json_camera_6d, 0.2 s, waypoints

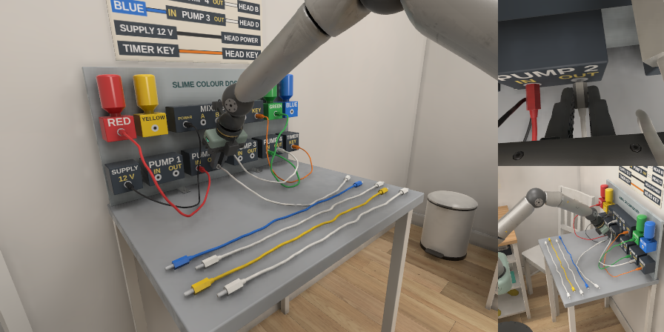R -94 -8 777, -31 67 68, 81 -20 56, 13. Camera 287, -4 -96 -28
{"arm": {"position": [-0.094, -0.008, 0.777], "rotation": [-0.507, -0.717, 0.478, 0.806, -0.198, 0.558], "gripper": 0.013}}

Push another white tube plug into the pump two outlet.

{"arm": {"position": [-0.101, -0.010, 0.786], "rotation": [-0.505, -0.724, 0.469, 0.805, -0.199, 0.560], "gripper": 0.000}}
